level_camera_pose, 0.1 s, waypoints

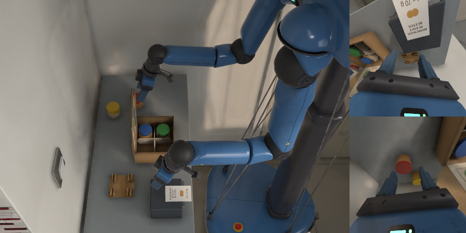R -139 1276 1107, -34 94 -2, 5 0 -100, 59. L -49 1238 691, -30 94 16, -46 0 -89, 59. Base. Camera 1370, 0 79 61, 100 0 0
R465819527466594498505500400059 L488809423470594516454500411059 B500500500

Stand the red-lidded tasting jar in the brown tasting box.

R463820529465594499503500400059 L488809422470594516454500411059 B500499500
